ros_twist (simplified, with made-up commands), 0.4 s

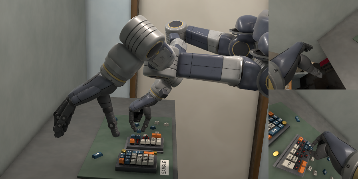R 466 -57 64, 0 0 -100, 100 3 0, 5, tips 15 32 124, 16 59 125, 6 44 72, -10 41 64, -21 39 58. L 523 481 287, 0 0 -100, -100 0 0, 96, tips 15 12 123, 21 -106 124, 4 -106 125, -13 -107 122, -28 -104 102. Base. Camera 344 1189 607, 11 -95 -30, -99 -12 2

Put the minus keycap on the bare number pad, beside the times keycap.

right_twist: {linear: {x: 0.000, y: -0.003, z: -0.025}, angular: {x: -0.02, y: 0.00, z: -0.02}}
right_gripper: {position: 0.003}
right_thumb: {thumb_x: 0.000, thumb_y: 0.000, thumb_z: 0.000}
right_index: {index_x: 0.000, index_y: 0.000, index_z: 0.000}
right_middle: {middle_x: 0.000, middle_y: 0.000, middle_z: 0.000}
right_ring: {ring_x: 0.000, ring_y: 0.000, ring_z: 0.000}
right_little: {little_x: 0.000, little_y: 0.000, little_z: 0.000}
left_twist: {linear: {x: 0.000, y: 0.000, z: 0.000}, angular: {x: 0.00, y: 0.00, z: 0.00}}
left_gripper: {position: 0.096}
left_thumb: {thumb_x: 0.000, thumb_y: 0.000, thumb_z: 0.000}
left_index: {index_x: 0.000, index_y: 0.000, index_z: 0.000}
left_middle: {middle_x: 0.000, middle_y: 0.000, middle_z: 0.000}
left_ring: {ring_x: 0.000, ring_y: 0.000, ring_z: 0.000}
left_little: {little_x: 0.000, little_y: 0.000, little_z: 0.000}
cmd_vel: {linear: {x: 0.000, y: 0.000}, angular: {z: 0.000}}
